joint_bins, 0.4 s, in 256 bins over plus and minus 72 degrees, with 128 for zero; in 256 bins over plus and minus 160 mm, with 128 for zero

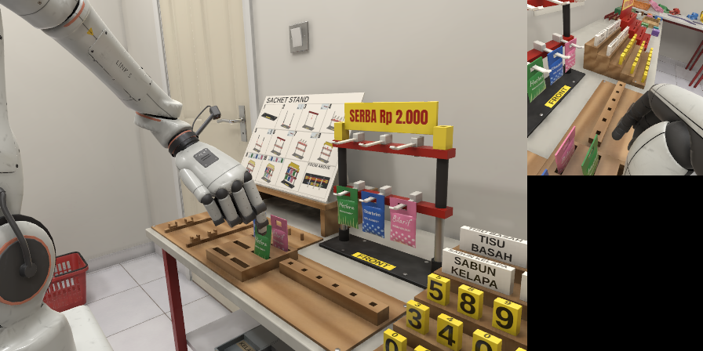R joints -37 2 124 -67 82 133, 498 117 108, 37 2 -93, 0 -100 -2, 39, tips 21 25 177, 22 108 178, 9 62 105, -14 57 94, -30 55 84. Torso joints 382. Base. Camera 89 -515 376, 57 79 -22, 80 -60 -7

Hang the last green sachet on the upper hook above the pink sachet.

134 140 118 135 126 117 73 128 128 128 128 128 128 128 128 128 128 128 128 128 128 128 128 128 128 128
